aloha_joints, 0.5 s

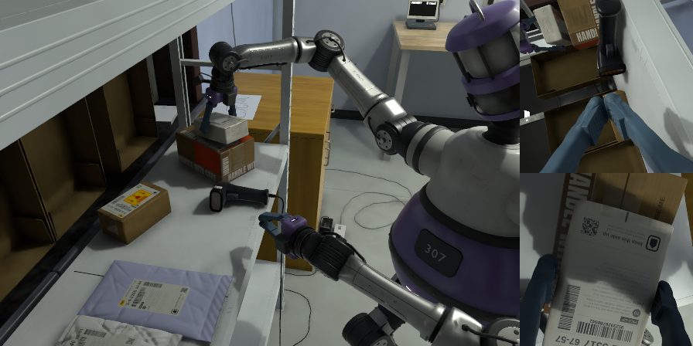R joints -5 121 3 83 -70 88 73, 411 -627 158, 5 -19 -98, -98 -22 0, 100. L joints 74 3 -80 80 -72 19 -126, 494 -247 77, 9 -98 -17, -1 17 -99, 0. Torso joints 119. Camera 910 374 676, -46 -71 -53, -84 54 -1
[1.287, 0.060, -1.393, 1.389, -1.254, 0.333, -2.206, 0.00, -0.082, 2.108, 0.057, 1.441, -1.222, 1.540, 1.266, 1.00, 0.119]

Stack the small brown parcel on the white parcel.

[1.287, 0.060, -1.393, 1.389, -1.254, 0.333, -2.206, 0.00, -0.139, 2.161, 0.175, 1.383, -1.189, 1.505, 1.079, 1.00, 0.119]
